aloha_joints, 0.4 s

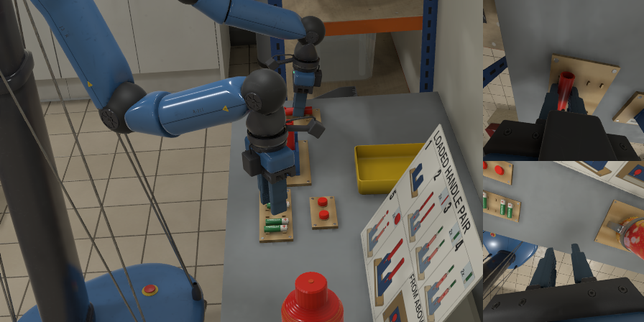R joints 29 17 97 0 -113 123, 476 -431 225, 1 0 -100, 47 -88 0, 28. L joints 4 31 38 -1 -78 -4, 539 250 25, -17 0 -98, 0 -100 0, 20. Torso joints 785. Base. Camera 509 -1600 1075, -6 84 -54, 100 2 -8
[0.067, 0.535, 0.661, -0.015, -1.369, -0.064, 0.21, 0.502, 0.302, 1.686, 0.005, -1.980, 2.150, 0.30, 0.785, 0.000, 0.000, 0.000]

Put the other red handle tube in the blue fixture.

[0.060, 0.392, 0.993, -0.008, -1.465, -0.061, 0.00, 0.447, 0.239, 1.743, -0.042, -1.934, 2.016, 0.30, 0.785, 0.000, 0.000, 0.000]
